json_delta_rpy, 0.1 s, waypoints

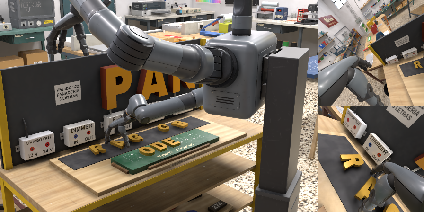R 644 -130 45, 0 0 -100, 100 1 0, 92, tips 17 -8 123, 28 100 125, 6 101 124, -13 40 67. L 533 276 541, 0 0 -100, -100 0 0, 96, tips 17 13 122, 29 -106 123, 6 -107 125, -18 -107 121. Camera -373 1340 793, 46 -84 -31, -88 -48 -1

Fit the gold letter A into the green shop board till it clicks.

{"right": {"position": {"x": 0.3, "y": -0.1, "z": 0.8}, "rotation": {"roll": -0.4, "pitch": 0.2, "yaw": -0.6}, "grip": 0.73, "thumb": {"thumb_x": 0.1, "thumb_y": 12.7, "thumb_z": 0.1}, "index": {"index_x": -1.1, "index_y": -12.3, "index_z": 0.1}, "middle": {"middle_x": 0.0, "middle_y": -12.1, "middle_z": 0.0}, "ring": {"ring_x": -0.2, "ring_y": 0.0, "ring_z": -0.8}}, "left": {"position": {"x": -0.2, "y": 0.0, "z": 0.0}}}
